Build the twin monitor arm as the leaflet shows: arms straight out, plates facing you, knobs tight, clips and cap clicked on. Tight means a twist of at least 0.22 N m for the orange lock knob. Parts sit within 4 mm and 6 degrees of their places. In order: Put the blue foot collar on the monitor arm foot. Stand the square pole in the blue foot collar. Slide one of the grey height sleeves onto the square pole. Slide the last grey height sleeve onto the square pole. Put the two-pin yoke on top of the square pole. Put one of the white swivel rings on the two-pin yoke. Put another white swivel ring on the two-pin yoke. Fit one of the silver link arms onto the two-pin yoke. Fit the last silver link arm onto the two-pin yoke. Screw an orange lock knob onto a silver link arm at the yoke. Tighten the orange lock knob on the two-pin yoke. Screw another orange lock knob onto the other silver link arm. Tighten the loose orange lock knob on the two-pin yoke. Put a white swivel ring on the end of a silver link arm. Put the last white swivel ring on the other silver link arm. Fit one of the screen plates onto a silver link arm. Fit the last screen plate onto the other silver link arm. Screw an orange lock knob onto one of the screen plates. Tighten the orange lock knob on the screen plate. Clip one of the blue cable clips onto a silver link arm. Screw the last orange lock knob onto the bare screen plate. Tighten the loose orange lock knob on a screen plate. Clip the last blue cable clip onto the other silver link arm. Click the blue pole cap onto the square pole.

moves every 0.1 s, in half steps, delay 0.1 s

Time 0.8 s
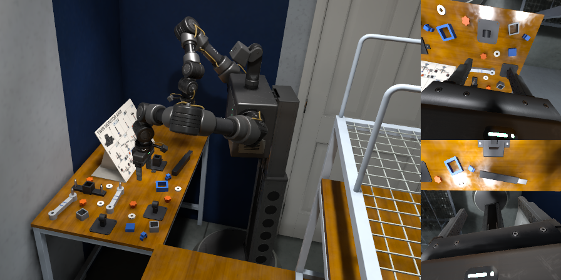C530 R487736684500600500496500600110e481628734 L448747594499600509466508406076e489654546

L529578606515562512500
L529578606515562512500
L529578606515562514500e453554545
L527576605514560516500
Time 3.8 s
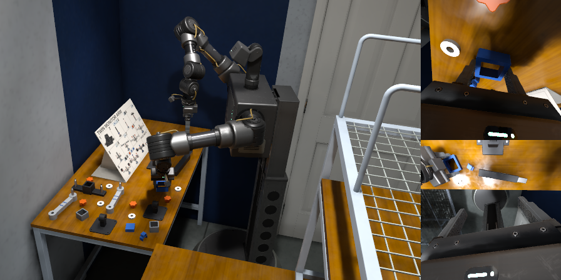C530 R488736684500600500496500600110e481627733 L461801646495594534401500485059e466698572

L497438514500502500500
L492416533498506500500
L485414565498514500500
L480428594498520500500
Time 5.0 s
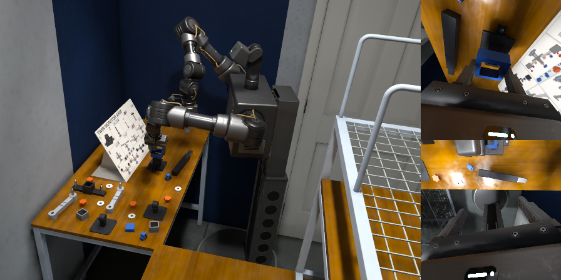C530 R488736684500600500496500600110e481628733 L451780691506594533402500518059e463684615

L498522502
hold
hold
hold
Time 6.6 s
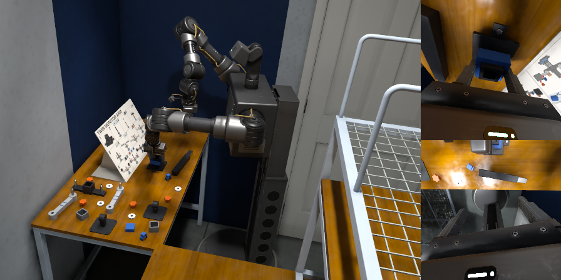C530 R488736684500600500496500600110e481627733 L450796694507594534402500520059e464696621

Le500516498
L500502500
hold
hold
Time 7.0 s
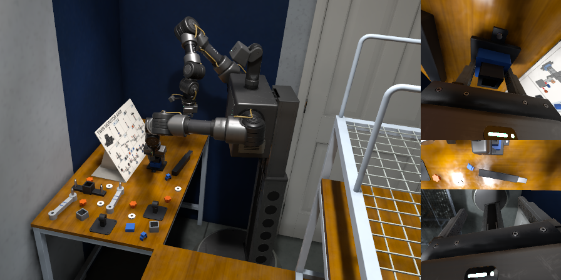C530 R488736684500600500496500600110e481627733 L450799694507594534402500520059e464700621

L500502500500500500512
hold
hold
hold
hold
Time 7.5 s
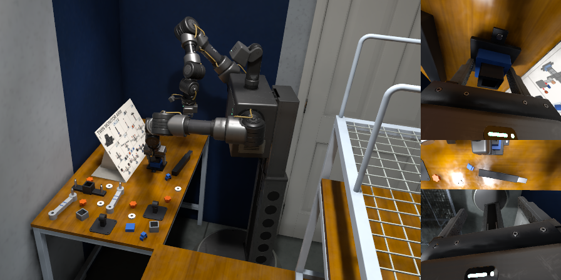C530 R488736684500600500496500600110e481628733 L450799694507594534402500520071e464700621

hold
L502490500
L502474500
L500448500
L500422500
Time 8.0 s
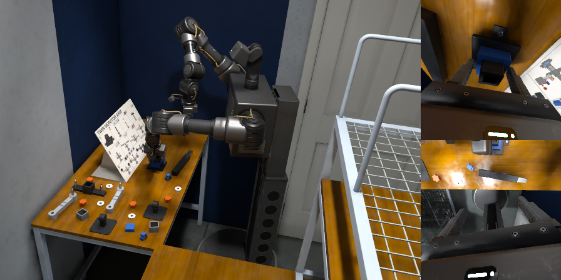C530 R488736684500600500496500600110e481627733 L450796694507594534402500520071e464699621

L515410496502502500475
L539414490506506499500
L575440480511512495500
L610472471517516494500e492490425
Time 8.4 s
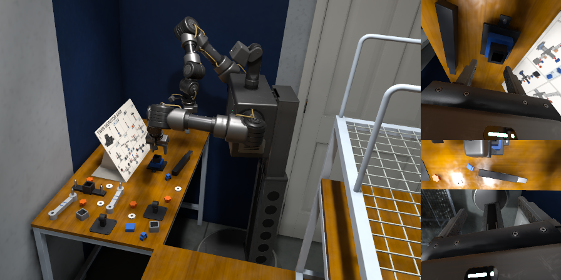C530 R488736684500600500496500600110e481628733 L454780693508593536403500523051e462688615

L622512467519518492500
L616548470519516494500
L583564479515512496500
L545560491
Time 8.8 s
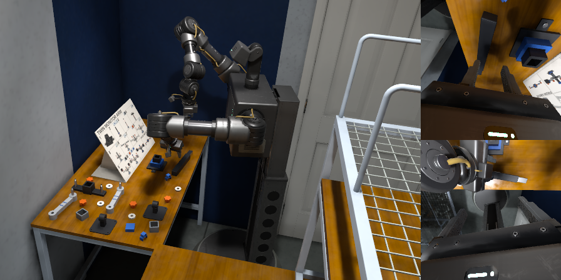C530 R488736684500600500496500600110e481627733 L476783688516588545406500533046e461691602

L514540497
L502522500
L500506500
hold
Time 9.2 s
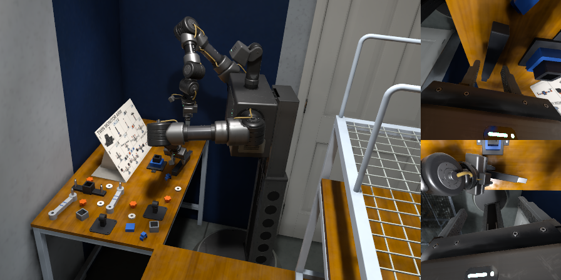C530 R488736684500600500496500600110e481627733 L479790687517587547406500534046e462700600

hold
hold
L500510500
L500524500
L500542500e503530508
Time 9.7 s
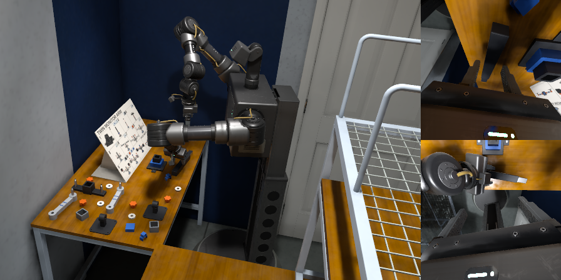C530 R488736684500600500496500600110e481627733 L480791687517587547406500534046e462701600

L500552500e503532506
L500546500
L500532502500500500460
L502516500500500498460
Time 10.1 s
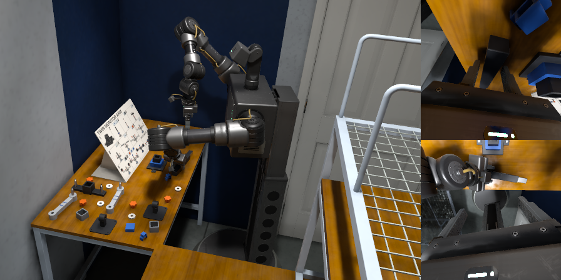C530 R488736684500600500496500600110e481628733 L479800687517587547406500534046e463707601

L502506500500500500460
R500500500 L500500500500500500460
L500500500500500500470
hold
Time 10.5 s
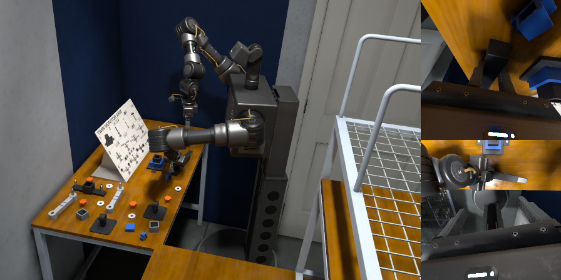C530 R488736684500600500496500600110e481628733 L479802687517587547406500534030e463709601

L500496500
L500482500
L498462500502504502500
L494436503509516509500
L489422505514530516500
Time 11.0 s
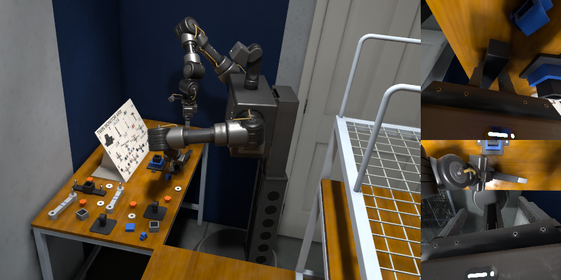C530 R488736684500600500496500600110e481628733 L479800687517587546406500534030e463706601

L481424506521546526500e494440481
Re498498500 L477438508527556533500e498450480
L473448507528562537500e498458480
L473448509528562539500e500462480
